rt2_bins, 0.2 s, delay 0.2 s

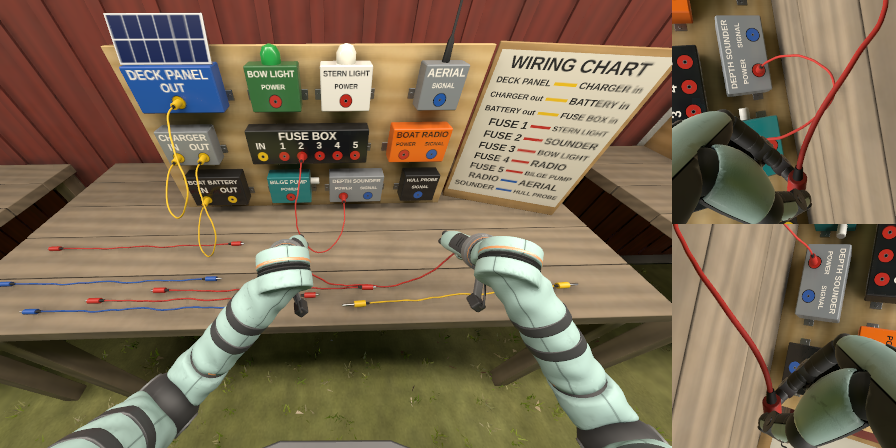R 507 -281 137, 42 -56 -72, 79 61 -1, 1, tips 12 30 104, 14 51 105, 6 38 53. L 496 119 133, 35 60 -72, -86 52 1, 2, tips 13 -28 104, 14 -49 105, 6 -38 53. Base. Head 0 36. Camera 152 -1 562, 72 0 -70, 0 -100 0

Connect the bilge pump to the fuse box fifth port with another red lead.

0 120 141 147 129 129 153 255 128 128 128 128 128 128 128 128 128 119 119 147 128 129 101 255 128 128 128 129 129 127 128 128 128 128 128 128 128 128
